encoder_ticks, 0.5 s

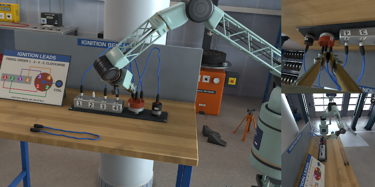R joints -20 57 75 -44 90 -37, 853 45 162, -21 -82 -53, 97 -26 1, 17. Torso joints 162. Base. Camera 604 1558 692, 12 -93 -34, -99 -15 7
1824,2700,2896,1545,3071,1624,17,162,0,0,2048

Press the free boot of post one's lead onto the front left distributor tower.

1824,2711,2894,1543,3069,1628,0,162,0,0,2048
